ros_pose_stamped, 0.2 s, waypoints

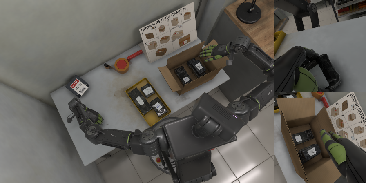R 365 -305 330, -20 -20 -96, 69 66 -29, 31, tips 55 104 74, 27 146 95, 5 153 102, -17 145 97, -40 123 85. L 317 544 32, -10 10 -99, 70 71 0, 72, tips 15 -7 124, 21 -97 126, 4 -92 125, -12 -91 121, -28 -98 106. Base. Camera -7 233 1482, 29 -3 -96, -30 -95 -6
right_pose: {position: {x: 0.3653, y: -0.3050, z: 0.3297}, orientation: {x: -0.389, y: -0.910, z: 0.135, w: 0.052}}
right_gripper: {position: 0.0307}
right_thumb: {thumb_x: 0.0553, thumb_y: 0.1037, thumb_z: 0.0744}
right_index: {index_x: 0.0270, index_y: 0.1457, index_z: 0.0945}
right_middle: {middle_x: 0.0049, middle_y: 0.1530, middle_z: 0.1021}
right_ring: {ring_x: -0.0175, ring_y: 0.1446, ring_z: 0.0970}
right_little: {little_x: -0.0399, little_y: 0.1226, little_z: 0.0854}
left_pose: {position: {x: 0.3172, y: 0.5443, z: 0.0324}, orientation: {x: -0.380, y: -0.922, z: -0.028, w: 0.068}}
left_gripper: {position: 0.0722}
left_thumb: {thumb_x: 0.0154, thumb_y: -0.0070, thumb_z: 0.1244}
left_index: {index_x: 0.0207, index_y: -0.0967, index_z: 0.1259}
left_middle: {middle_x: 0.0042, middle_y: -0.0917, middle_z: 0.1253}
left_ring: {ring_x: -0.0125, ring_y: -0.0911, ring_z: 0.1212}
left_little: {little_x: -0.0278, little_y: -0.0978, little_z: 0.1058}
base: {forward: 0.0000, left: 0.0000, turn_left: 0.000}

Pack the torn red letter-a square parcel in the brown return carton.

right_pose: {position: {x: 0.3653, y: -0.3051, z: 0.3296}, orientation: {x: -0.389, y: -0.910, z: 0.135, w: 0.052}}
right_gripper: {position: 0.0308}
right_index: {index_x: 0.0272, index_y: 0.1455, index_z: 0.0951}
right_middle: {middle_x: 0.0048, middle_y: 0.1530, middle_z: 0.1020}
right_ring: {ring_x: -0.0183, ring_y: 0.1450, ring_z: 0.0968}
right_little: {little_x: -0.0399, little_y: 0.1233, little_z: 0.0847}
left_pose: {position: {x: 0.3172, y: 0.5444, z: 0.0334}, orientation: {x: -0.380, y: -0.922, z: -0.028, w: 0.068}}
left_gripper: {position: 0.0563}
left_thumb: {thumb_x: 0.0175, thumb_y: -0.0428, thumb_z: 0.1184}
left_index: {index_x: 0.0207, index_y: -0.0784, index_z: 0.1274}
left_middle: {middle_x: 0.0042, middle_y: -0.0782, middle_z: 0.1238}
left_ring: {ring_x: -0.0125, ring_y: -0.0840, ring_z: 0.1212}
left_little: {little_x: -0.0278, little_y: -0.0955, little_z: 0.1069}
base: {forward: 0.0000, left: 0.0001, turn_left: 0.000}
